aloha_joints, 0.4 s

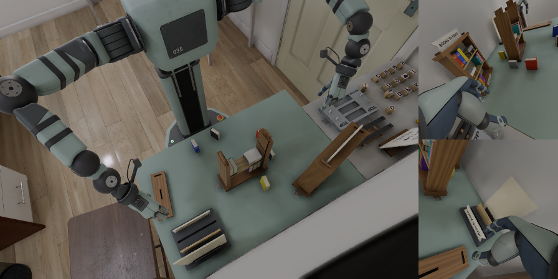R joints 126 62 23 103 15 -5 -72, 501 -320 127, -4 11 -99, 92 39 1, 42, tips 13 13 105, 20 67 106, 5 68 105, -9 34 55. L joints 106 80 60 94 44 -28 -98, 442 365 144, -18 -25 -95, -81 58 0, 38, tips 13 -5 104, 13 -73 105, 5 -36 62, -8 -34 56. Torso joints 765. Base. Camera 747 -186 891, -44 14 -89, 46 88 -9
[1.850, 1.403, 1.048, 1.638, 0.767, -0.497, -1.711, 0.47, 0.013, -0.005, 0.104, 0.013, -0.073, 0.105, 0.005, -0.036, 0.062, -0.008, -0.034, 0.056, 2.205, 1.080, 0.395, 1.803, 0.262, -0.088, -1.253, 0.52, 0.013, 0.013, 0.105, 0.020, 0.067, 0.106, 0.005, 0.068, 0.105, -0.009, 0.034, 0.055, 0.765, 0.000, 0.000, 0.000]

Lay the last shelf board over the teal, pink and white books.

[1.850, 1.404, 1.048, 1.639, 0.768, -0.497, -1.711, 0.47, 0.013, -0.004, 0.104, 0.013, -0.074, 0.105, 0.005, -0.037, 0.062, -0.008, -0.034, 0.056, 2.013, 0.768, 0.527, 1.756, 0.302, 0.330, -0.931, 0.29, 0.013, 0.022, 0.105, 0.020, 0.055, 0.106, 0.005, 0.056, 0.105, -0.009, 0.034, 0.054, 0.765, 0.000, 0.000, 0.000]
